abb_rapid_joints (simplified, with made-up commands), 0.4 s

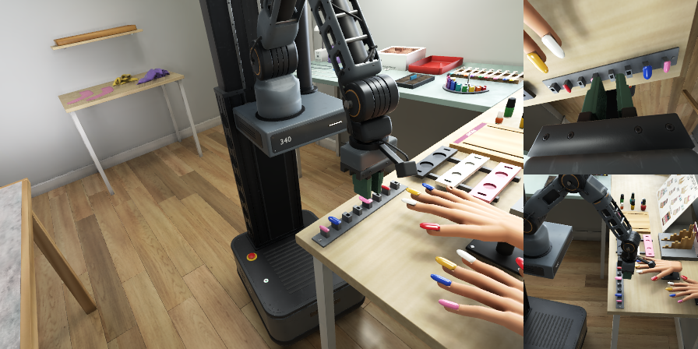R joints 4 35 108 1 37 -11, 500 -29 893, 0 1 -100, 11 -99 -1, 17. Torso joints 531. Base. Camera 913 -390 1271, -81 28 -51, 41 90 -15
MoveAbsJ [3.9,35.4,107.8,0.6,36.8,-10.6], v10, fine, tool0;
g_MoveTo 17.3;
Set_torso [530.6];
Set_base [0.0,0.0,0.0];

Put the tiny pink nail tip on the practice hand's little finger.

MoveAbsJ [15.5,37.3,108.6,0.3,33.7,-26.5], v300, fine, tool0;
Set_base [0.1,0.0,0.0];
